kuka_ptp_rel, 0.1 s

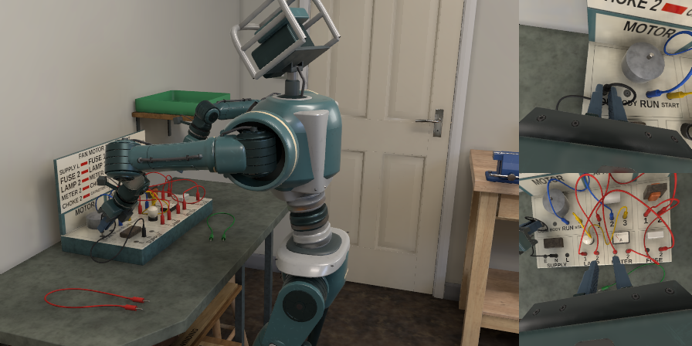R joints 84 63 -83 124 68 -78 55, 457 -232 226, 42 6 -91, 13 -99 0, 26. L joints 85 13 -115 80 44 -51 86, 605 16 88, 64 -10 -76, -16 -99 0, 11. Torso joints 460. Base. Camera -325 1357 701, 30 -92 -27, -95 -31 1

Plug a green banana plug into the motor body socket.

L: PTP_REL {A1 -0.24, A2 -0.08, A3 -0.04, A4 -0.23, A5 -0.20, A6 0.13, A7 0.06}
L: GRIP(0.5)
